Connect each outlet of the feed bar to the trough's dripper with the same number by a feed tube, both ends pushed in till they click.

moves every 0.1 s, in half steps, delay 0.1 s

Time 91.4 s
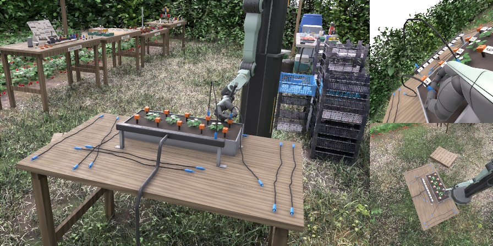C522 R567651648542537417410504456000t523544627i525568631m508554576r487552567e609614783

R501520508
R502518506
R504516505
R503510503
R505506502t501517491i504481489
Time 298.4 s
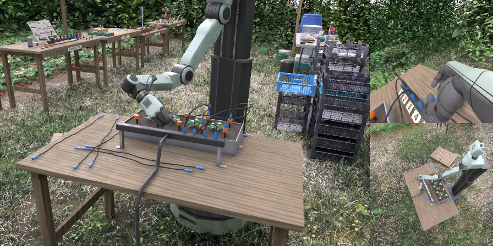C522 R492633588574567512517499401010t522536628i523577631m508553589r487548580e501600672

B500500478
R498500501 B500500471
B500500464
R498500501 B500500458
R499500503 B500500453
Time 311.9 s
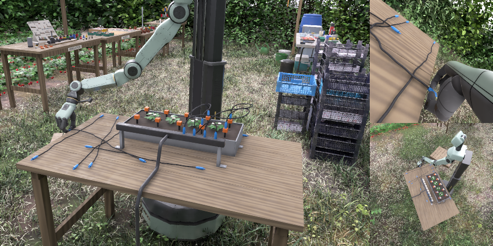C522 R342688671499600495462495408000t522542628i526567630m508554576r487552567e430604711

R502508499t503516492i502484490m500500501r500499502
R502510499t504523488i504479486r500499501
R502512499
R502516499i504479486m500500499r500501499
R502518499
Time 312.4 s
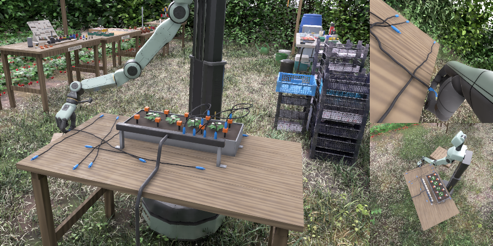C522 R342689671499600495462495408000t522543627i525566630m508554577r487551569e429604711

R502518499
hold
R501512502
R495500504
R489486504
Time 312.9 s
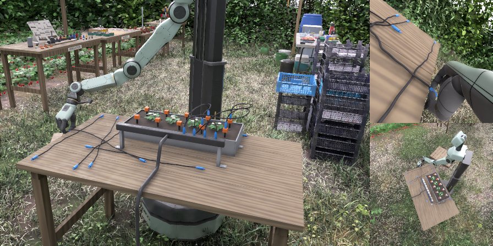C522 R342689671499600494462494408000t522543627i525566630m508554576r487552568e429603711

R487468505
R492450501
R504434486
R513422470
R516420462
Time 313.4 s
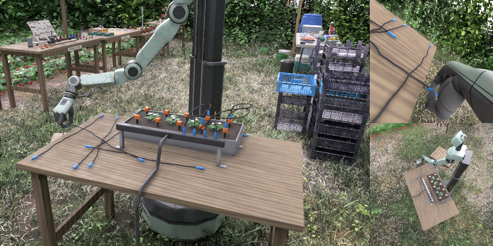C522 R340678670498600495462495408000t522544627i525567630m508554576r487552568e432605711

R516418461
R516418461
R516418462
R518418462
R516418462
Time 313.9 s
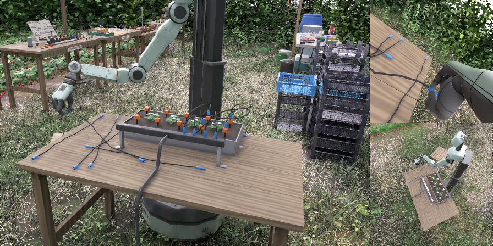C522 R345655660498600495462495408000t522544627i525567630m508554576r487552568e437609707

R516418462
R517418464
R517418471497500499500
R521418480496502499500
R526418495492502501500i505478485
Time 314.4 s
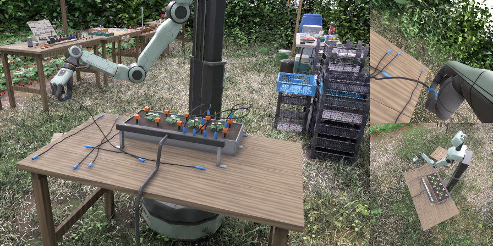C522 R350632650498600495462494408000t522544627i525567630m508554576r487552568e436607702

R529420509486502503500
R533420520482502504500
R535420526482502502500
R535420526482502502500
R533420529482502502500
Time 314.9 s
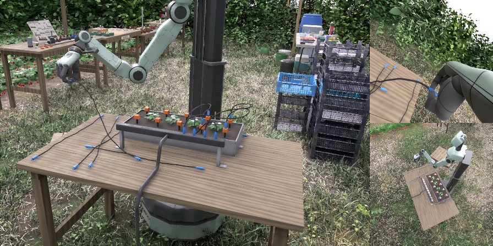C522 R358609652494598482460481410000t522544627i525567630m508554576r487552568e437609705

R533420529484502502500
R533420529484502502500
R533418527482502502500
R535418526482502504500
R535420528482502504500
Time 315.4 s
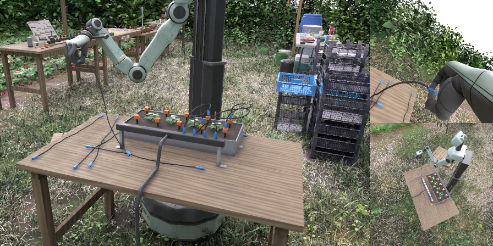C522 R367586659490594466459465416000t522544627i525567630m508554576r487552568e436609711

R533420529482502502500
R533418527482502502500
R533418527482502502500
R533418529482502502500
R533422527484502503500
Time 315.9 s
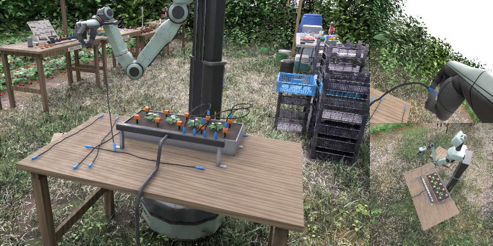C522 R377563666485586451458450424000t522544627i525567630m508554576r487552568e432606718

R522452515490500501500
R508484504
hold
hold
R498500501
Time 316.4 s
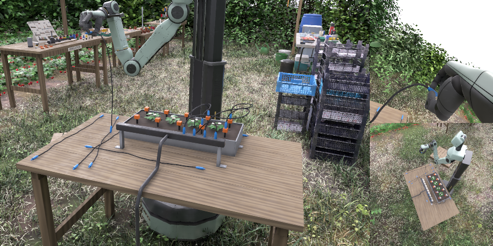C522 R382552669483582445458443429000t522544627i525567630m508554576r487552568e429603722

hold
hold
R499500503
hold
hold
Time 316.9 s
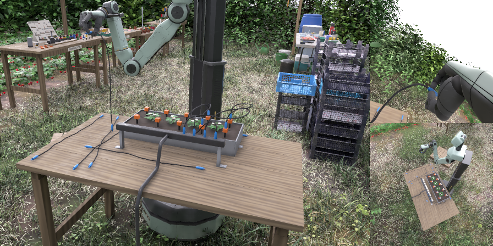C522 R381552669483582445458443429000t522544627i525567630m508554576r487552568e429603722

hold
hold
Rt505521489i505478484
R499496498
R500486500e500486500
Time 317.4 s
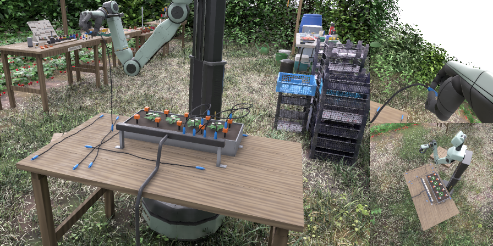C522 R381552670483582445458443429000t522543627i525567630m508554576r487552568e429603723

R500470500e503472501
R500456500e500460500
R500448500e494452500
R500448500e494452500
R500456500e498458501
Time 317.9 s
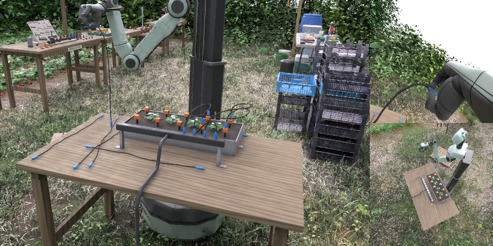C522 R381542669483582445458443429000t523543627i525566630m508554576r487552568e427594723

R500460500e502462499
R502460499e503462501
R502460499e502462499
R500468500e508466499
R500482500e513478500
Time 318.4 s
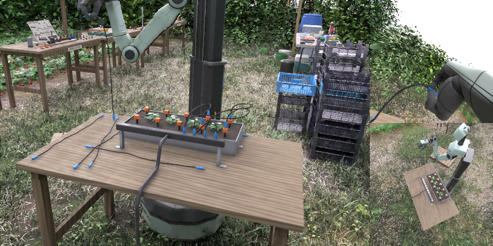C522 R381530669483582445458443429000t523543627i525566630m508554576r487552568e427582723

Re506494500
hold
R498498501
hold
hold
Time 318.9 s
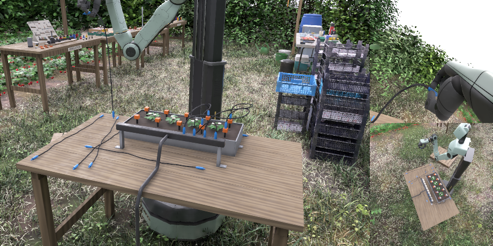C522 R381528669483582445458443429000t523543627i525566630m508554576r487552568e429579722

hold
hold
hold
hold
hold
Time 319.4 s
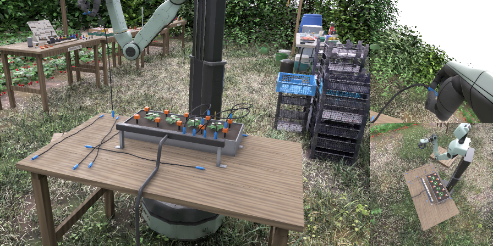C522 R381528670483582445458443429000t523543627i525566630m508554576r487552568e428579723

hold
hold
hold
hold
R516518498499502496500
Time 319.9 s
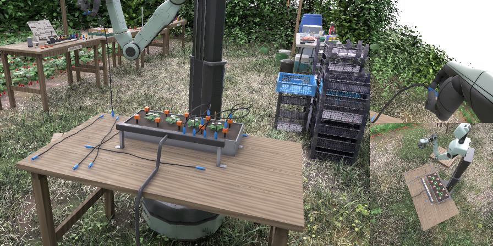C522 R381528670483582445458443429000t523543627i525566630m508554576r487552568e428579722

R533540497497504491500
R544554497495502485500
R552562497493500481500
R558572496495500479500
R564580496494500477500
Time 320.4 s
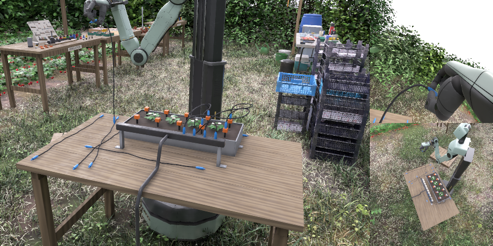C522 R391539669491581442451446432000t523543627i525566630m508554576r487552568e442588722

R568582495492496477500
R569582492491494480500
R568582489494486483500
R567580487495478485500t504520490i505477483
R566578483495472485500
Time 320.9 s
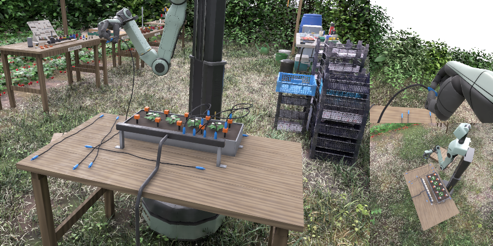C522 R410562667509577437445451433000t523543627i525566630m508554576r487552568e473600719

R567576481495470487500
R569574478498470488500
R571572473500470487500
R570570469502470487500
R569568467504470488500
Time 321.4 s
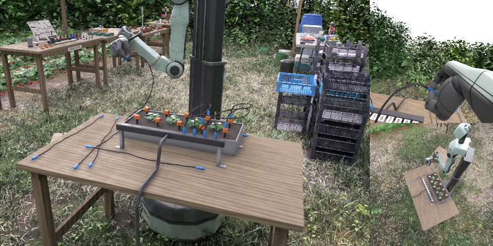C522 R429581662533572439457454422000t523543627i525566630m508554576r487552568e492603717

R569566467507470489500
R570566465509470488500
R570566463511470488500
R570564463511470490500
R570564463513470489500
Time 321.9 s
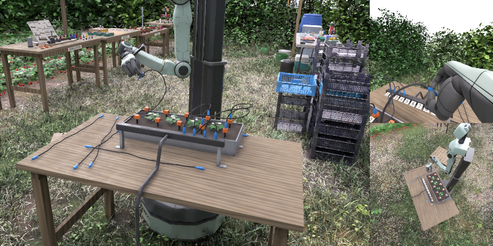C522 R452602652559569459479464409000t523543627i525566630m508554576r487552568e501602718

R567564462516470486500
R567562462518470485500
R566562460520470484500
R564562460522472484500
R561562462522474484500
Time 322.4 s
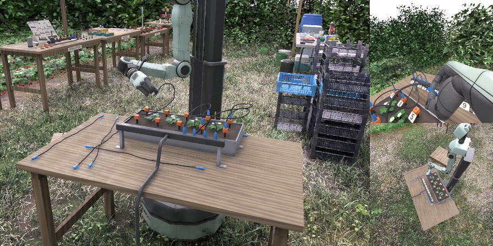C522 R473620643577563491505480402000t523543627i525566630m508554576r487552568e498602719

R554562466522476484500
R545560471522478484500
R536556477518482485500
R527550480516484486500
R516544486513490489500
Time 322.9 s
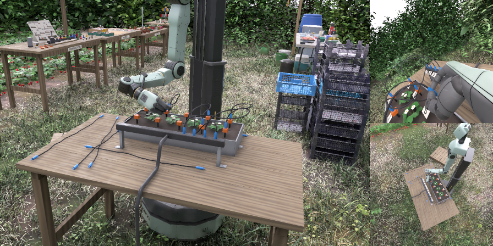C522 R488637636585548522527497404000t523543627i525566630m508554576r487552568e489602712

R508538493508494493500
R503522497
hold
R500500500501502502500
hold
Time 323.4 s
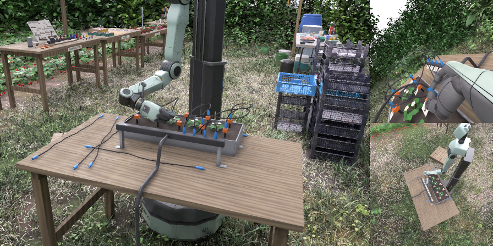C522 R491644635586541531533502406000t523543627i525566630m508554576r487552568e485602707

hold
hold
hold
hold
hold
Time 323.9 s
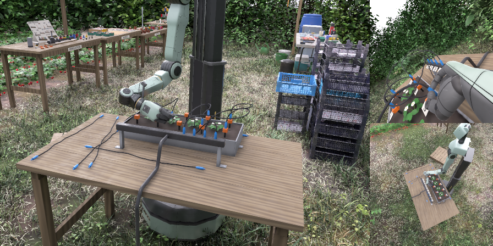C522 R491644635586541530532502405000t523543627i525566630m508554576r487552568e485602707

hold
hold
hold
hold
R521498505504500499500
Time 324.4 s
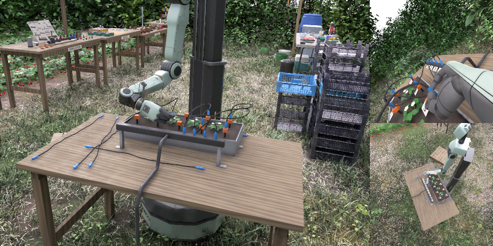C522 R491644635586541530532502405000t523543627i525566630m508554576r487552568e485602707

R542498511508502497500
R550506514508502497500
R545512514508502497500t505520491
R526512508
R507508502
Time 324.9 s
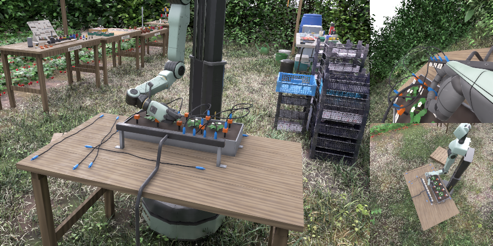C522 R501645637587538531531507405000t523543627i525566630m508554576r487552568e490602713

R499504498
hold
hold
hold
hold
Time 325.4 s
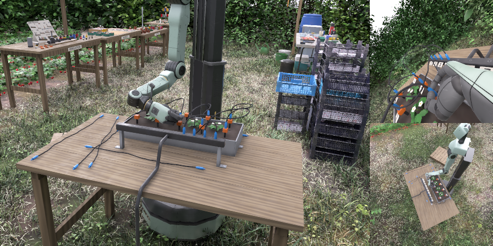C522 R502647638587537531531508405000t523543628i525566630m508554576r487552568e491603713

hold
R499502498
hold
hold
hold
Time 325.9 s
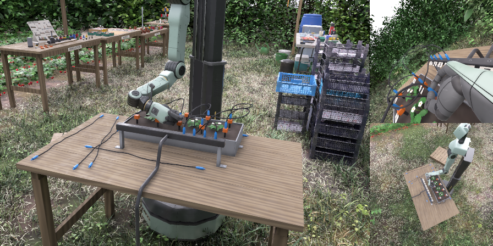C522 R502647637587537531531508405000t523543628i525566630m508554576r487552568e490603713

R500504500
R500510500
R501512502
R501510502
R501508502
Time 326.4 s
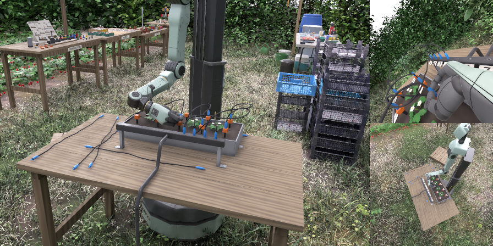C522 R502648637587537531531507405000t524543628i525566630m508554576r487552568e490602713

hold
R499506503502500499500
hold
hold
R496508501t503521490i505477482
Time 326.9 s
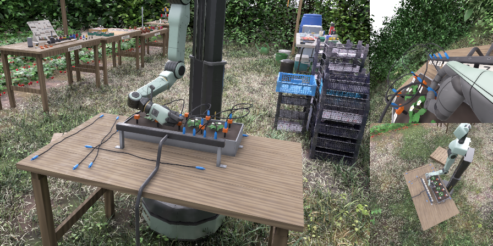C522 R502649637587537531531507405000t524543628i525566630m508554576r487552568e490602712

R494512500t503522489
R494514502
R495516504
Rt502523486i505477484
hold
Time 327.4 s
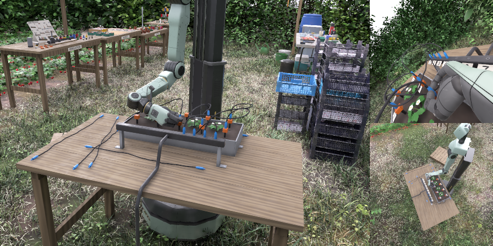C522 R501650637587537531531507405000t525543627i525566630m508554576r487552568e489602711

hold
hold
R495516504
R496520506
R496524506
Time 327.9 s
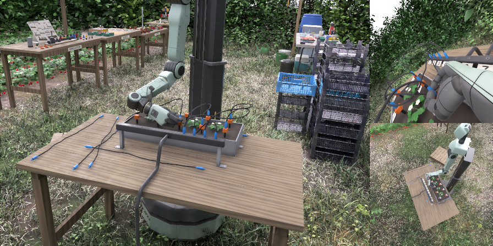C522 R501650637587537531531507405000t525544627i525567631m508554576r487552568e489602711

R496526506
hold
hold
hold
R499512503
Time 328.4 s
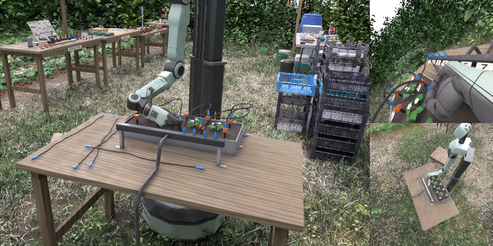C522 R501651637587538531531507405000t526544627i525567631m508554576r487552568e489602711

R499506503
R498498501
R499494498
R499494498
hold
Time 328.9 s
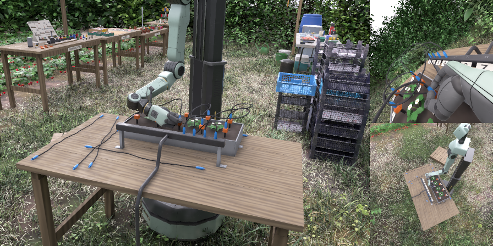C522 R501651637587537531531508405000t524544627i525567631m508554576r487552568e489603711

hold
R497504499
R499510498
R502514499
R503518501
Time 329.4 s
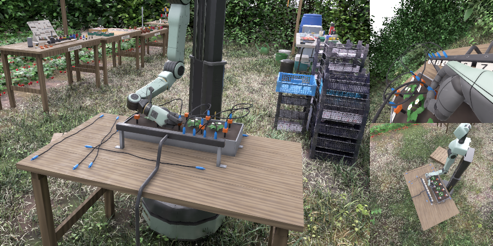C522 R501651637588537531531507405000t525544627i525567631m508554576r487552568e489602711

R497518499
R495516498
hold
R497514499
R497510499
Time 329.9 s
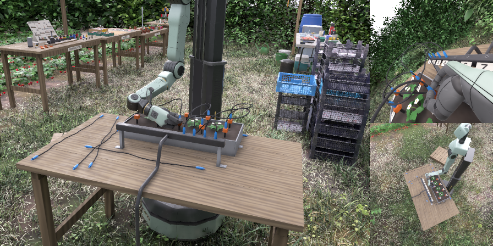C522 R501651637587537531531507405000t526543627i525567631m508554576r487552568e489602711

R497504499t500517491i504482488
R500502500t500506497i501493496
R498500501t501500500i500499500
Rt501500500i500501500
R500502500t501500500
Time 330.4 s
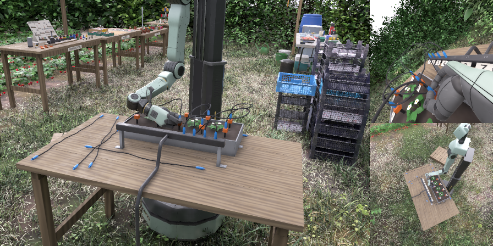C522 R501651637587537531531508405000t526542627i524568632m508554576r487552568e489602711

R497502499t500499499i500500499
R495500498t500497499i500502499
R485498495t499493501i499508499m500499504r500498503
R476494492t498498501i500504500m500499506r500498505
R466488489t497497501i499504500m500500507r500499506
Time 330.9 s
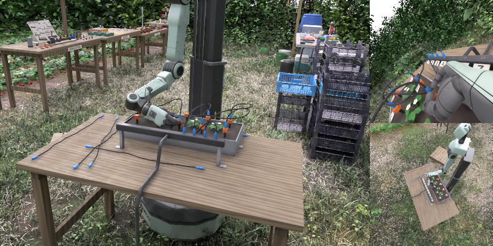C522 R498651636587537531531508405008t526537628i524574631m508553578r487551570e488602710

R461482486t498498501i500503500m500500507r500499507
R459472485m500500506r500499506
R464470487t499500500i500501500m500499504r500499504
R478480493t499501500m500500503r500499502
hold
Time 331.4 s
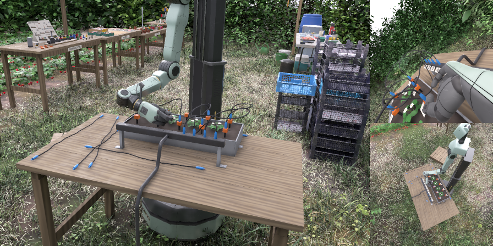C522 R488644633587537531531508405010t523535629i524577631m508552588r487549579e482601705

hold
hold
hold
R487484505496506508500
R469468509495512515500
R451470517492514520500
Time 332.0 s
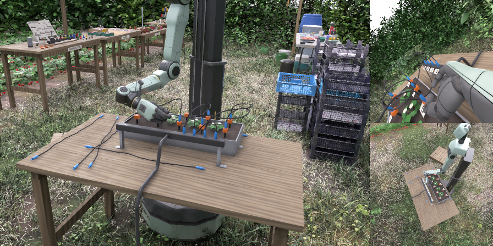C522 R486642633587541528527507404010t522536629i524577631m508553589r487548579e483601706

R436478523488514527500
R420490526486514532500
R406498529485512535500
R398508536486510539500
R396516543487508541500
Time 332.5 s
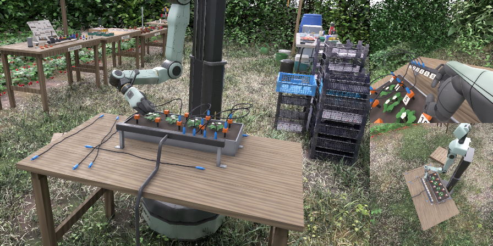C522 R464639639573567510512501401010t522536629i524577631m508553589r487548579e486602711

R399526550486504539500
R404534557488498538500
R407538560491494539500
R406538559492494539500
R405532555496492535500
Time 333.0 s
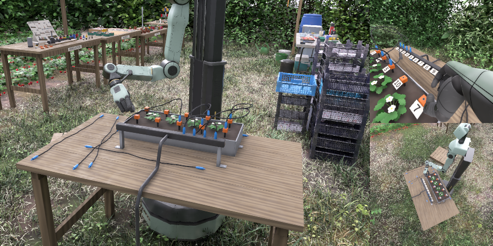C522 R435648654545589499512492401010t522536629i524577631m508553589r487548579e483602713

R405526548497488533500
R412518539500488530500
R421514534503488527500
R432512528506488523500
R444512522505490520500
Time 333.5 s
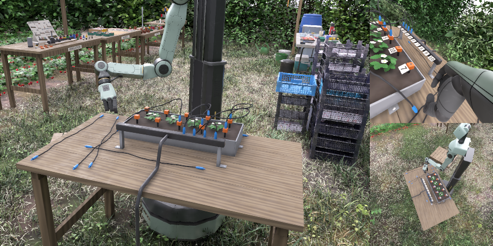C522 R410654666519598500524495403010t522536629i524577631m508553589r487548579e472600712

R457516515505492515500
R470518511507494508500
R483510506
hold
R500500500501500502500
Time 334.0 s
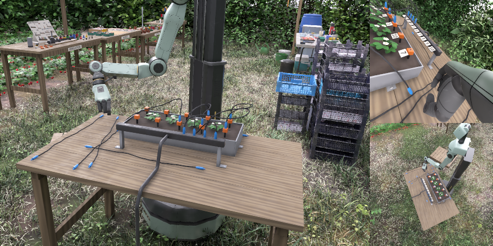C522 R401658669510599505529502404010t522536629i524577631m508553589r487548579e465598711

R502500499
R502502499
R500510500e500510500
R500526500e500528500
R500540500e500540500
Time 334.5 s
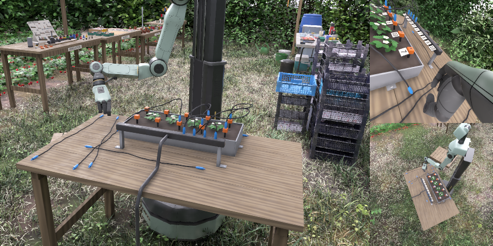C522 R401659669510599505529502404010t522536629i524577631m508553589r487548579e465599711

R500544500e500542500
R500538500e500540500
R500524500e500530500
hold
hold
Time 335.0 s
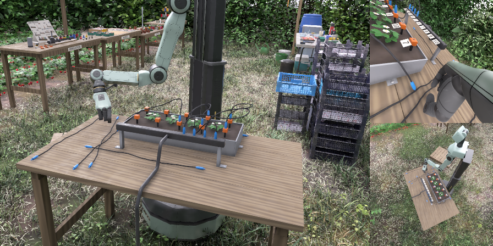C522 R401669669510599505529502404010t522536629i524577631m508553589r487548579e465610711

hold
hold
R501514497499502492500
R501528496498506484500
R495532493497506480500
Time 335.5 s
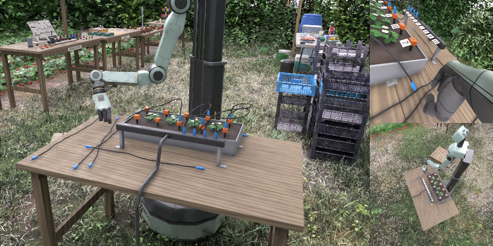C522 R401671669514599504528500404010t522536629i524577631m508553589r487548579e464609711

R494532494498506477500
R495528493498504477500
R496522495500502481500
R497510497
R499502498499500498500
